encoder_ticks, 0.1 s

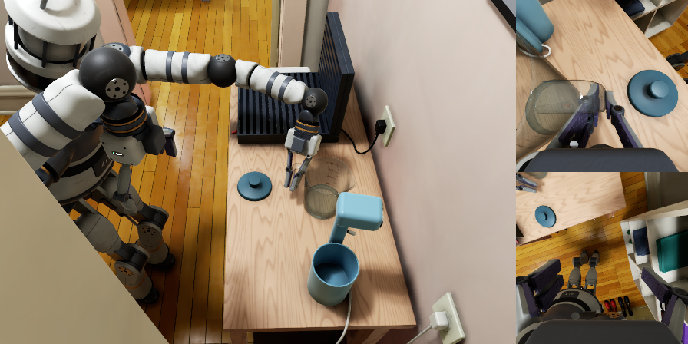R joints 170 30 73 78 -45 -112 50, 368 -172 1111, 0 0 -100, 0 -100 0, 120. L joints 110 21 94 36 -58 -84 -88, 577 118 799, -7 -59 -81, -98 17 -5, 9. Torso joints 375. Camera 667 -494 1654, -18 58 -80, 96 29 0
3977,2389,2876,2934,1541,768,2613,120,3298,2285,3114,2459,1392,1090,1048,9,375

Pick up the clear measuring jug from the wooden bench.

3978,2389,2876,2935,1542,768,2613,80,3309,2291,3113,2477,1394,1088,1066,0,375
